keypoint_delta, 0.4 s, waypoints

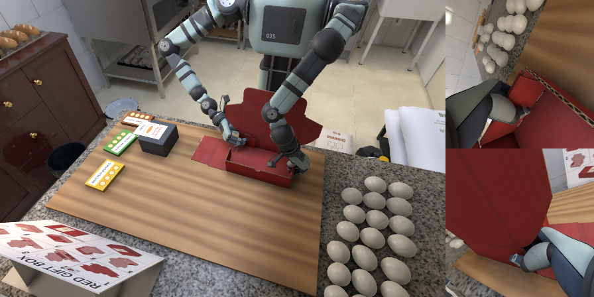R 74 704 683, 93 32 -17, -23 15 -96, 2, tips 12 32 103, 16 46 103, 4 48 104, -10 47 102. L 236 729 539, -10 96 25, -93 -18 32, 3, tips 13 -31 104, 17 -47 105, 4 -47 104, -11 -47 102. Base. Camera 1514, -2 75 67, 100 2 0

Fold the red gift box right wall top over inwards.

R499501500499500497501499506t506537476i501480488m500488493r500495498 L501500499504500498495498501t507461473i498524486m500511494r501506497 B496511494
